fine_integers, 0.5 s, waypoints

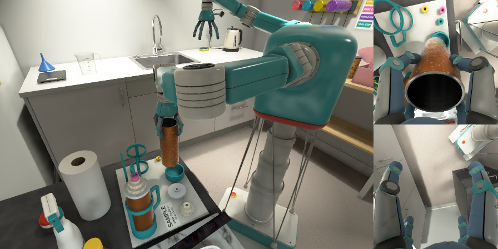R 511 -198 502, 0 0 -100, 0 100 0, 126, tips 0 -73 123, 72 0 123, 0 72 123, -72 0 123. L 373 386 253, 0 0 -100, 0 -100 0, 66, tips 0 37 122, 39 0 123, 0 -42 123, -40 0 123. Base. Camera 3 889 662, 43 -74 -53, -87 -50 0
51119,-19827,50217,-17,-31389,-18,12610,0,-7256,12322,7237,0,12328,0,7238,12328,-7237,0,12328,37331,38600,25318,-31412,-16,57,6564,0,3736,12245,3908,0,12270,0,-4167,12284,-4004,0,12281,0,0,0

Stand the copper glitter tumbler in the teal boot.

51130,-19820,50212,-18,-31390,-19,12610,0,-7253,12323,7235,0,12329,0,7235,12329,-7235,0,12329,36461,37077,21094,-31444,-14,79,5065,0,663,10919,-387,0,10113,0,358,10106,402,0,10108,1,0,1
